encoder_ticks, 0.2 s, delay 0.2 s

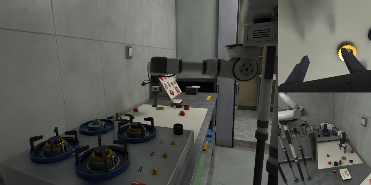R joints -23 95 97 94 86 83 -93, 740 -217 76, 1 0 -100, 38 -92 0, 74. Torso joints 684. Base. Camera 293 923 372, 44 -88 -18, -90 -44 -5
1789,3133,3153,3114,3023,2987,991,74,684,0,0,2048

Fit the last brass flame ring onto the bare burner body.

1899,3116,3165,3046,3031,2979,949,74,684,0,0,2048
